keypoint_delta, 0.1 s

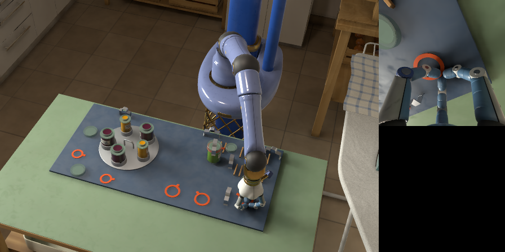R 257 1527 1091, 0 100 0, 14 0 -99, 7, tips 0 -12 133, 9 6 132, -9 6 132. Base. Camera 1537, 2 72 70, 100 -3 0

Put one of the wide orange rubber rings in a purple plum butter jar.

R500497500501501493499501506t500504498i495496497m504496498 B500500500
